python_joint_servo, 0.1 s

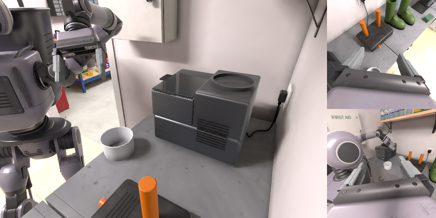R joints 74 33 -13 118 -59 69 -4, 287 -88 439, -8 99 -7, 99 8 8, 94. L joints 35 132 -8 119 -58 55 12, 376 405 328, 72 0 -69, -10 -99 -11, 94. Torso joints 359. Camera 839 519 479, -85 17 -50, 21 98 -2
right.servo_j([1.292, 0.580, -0.227, 2.067, -1.037, 1.197, -0.073])
right.gripper.move(0.094)
left.servo_j([0.613, 2.309, -0.131, 2.085, -1.015, 0.963, 0.208])
left.gripper.move(0.094)
torso.move(0.359)

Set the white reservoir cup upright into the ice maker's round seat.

right.servo_j([1.289, 0.580, -0.227, 2.069, -1.038, 1.196, -0.074])
left.servo_j([0.568, 2.347, -0.132, 2.181, -1.200, 0.912, 0.522])
torso.move(0.360)
